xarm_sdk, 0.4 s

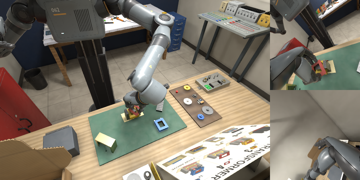R 492 -186 413, 64 75 -13, 73 -66 -19, 96, tips 17 -13 122, 29 106 123, 6 107 125, -18 107 121. L 521 238 95, 0 -1 -100, 80 60 -1, 39, tips 17 -20 123, 26 -75 124, 6 -77 124, -13 -42 57. Base. Camera 934 179 637, -70 10 -71, 18 98 -3
right.set_servo_cartesian([492.0, -185.5, 412.6, -123.5, -76.6, -7.7])
right.set_gripper_position(850)
right.move_thumb(16.8, -12.7, 121.9)
right.move_index(29.1, 106.0, 123.5)
right.move_middle(5.6, 107.0, 124.6)
right.move_ring(-18.0, 106.8, 121.1)
left.set_servo_cartesian([521.1, 238.2, 94.9, -179.5, 0.4, 127.2])
left.set_gripper_position(349)
left.move_thumb(16.9, -19.9, 123.0)
left.move_index(26.1, -74.6, 124.1)
left.move_middle(5.6, -77.0, 124.3)
left.move_ring(-13.5, -41.9, 56.9)
base.move(0.0, 0.0, 0.0)

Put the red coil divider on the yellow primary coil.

right.set_servo_cartesian([491.7, -185.5, 412.7, -123.5, -76.6, -7.7])
left.set_servo_cartesian([503.8, 228.4, 93.7, -179.6, 0.5, 110.3])
left.set_gripper_position(219)
left.move_thumb(17.9, -27.5, 121.7)
left.move_index(25.9, -72.1, 123.7)
left.move_middle(5.6, -72.4, 122.8)
left.move_ring(-13.3, -41.6, 57.1)
base.move(-0.1, 0.0, 0.0)
